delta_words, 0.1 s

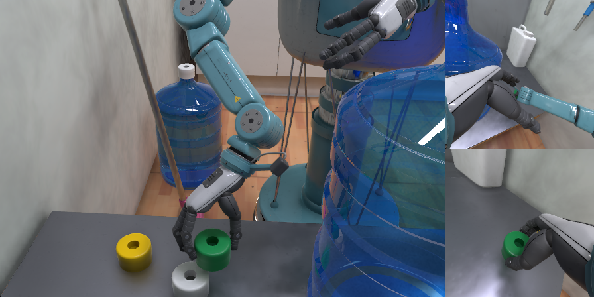R -16 539 512, 9 93 -35, -97 0 -25, 57, tips 15 12 124, 21 84 125, 4 84 125. L 177 230 677, -80 53 26, 22 -15 96, 96, tips 15 12 123, 21 -106 124, 4 -106 125. Camera 628, 0 55 84, 100 0 0

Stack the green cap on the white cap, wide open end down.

R left 14 down 1 near 7 cw 4 close 15t501516498i500489499m500495499 L right 0
